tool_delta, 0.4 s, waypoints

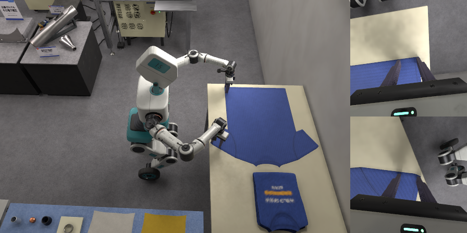R 258 1623 878, 0 100 0, -81 0 59, 53. L 385 1625 1380, 0 100 0, 4 0 100, 52. Base. Camera 2446, -2 83 56, 100 2 0

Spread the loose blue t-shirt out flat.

R501499508500500500500 L501499507 B500500500
